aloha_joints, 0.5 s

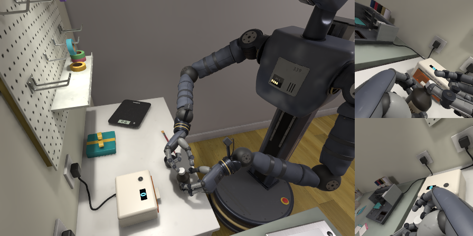R joints 46 38 -68 97 22 -14 114, 591 5 126, 10 95 -31, 99 -10 0, 25, tips 15 19 124, 15 75 125, 6 44 74, -10 40 66, -21 39 59. L joints 14 14 -40 102 -24 -47 120, 587 16 56, 58 -69 -43, -77 -64 0, 42, tips 19 -18 125, 24 -76 125, 6 -74 126, -10 -43 56, -22 -42 51. Torso joints 633. Camera 860 344 690, -44 -64 -63, -83 55 3
[0.237, 0.237, -0.695, 1.787, -0.423, -0.815, 2.092, 0.43, 0.019, -0.018, 0.125, 0.024, -0.076, 0.125, 0.006, -0.074, 0.126, -0.010, -0.043, 0.056, -0.022, -0.042, 0.051, 0.808, 0.660, -1.191, 1.698, 0.378, -0.240, 1.998, 0.26, 0.015, 0.019, 0.124, 0.015, 0.075, 0.125, 0.006, 0.044, 0.074, -0.010, 0.040, 0.066, -0.021, 0.039, 0.059, 0.633]

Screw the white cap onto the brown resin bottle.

[0.236, 0.241, -0.695, 1.793, -0.419, -0.820, 2.087, 0.60, 0.016, -0.010, 0.124, 0.024, -0.084, 0.125, 0.006, -0.082, 0.125, -0.010, -0.041, 0.060, -0.022, -0.041, 0.054, 0.820, 0.663, -1.206, 1.694, 0.390, -0.222, 1.995, 0.26, 0.015, 0.020, 0.124, 0.015, 0.075, 0.126, 0.006, 0.043, 0.074, -0.010, 0.040, 0.065, -0.021, 0.039, 0.059, 0.633]
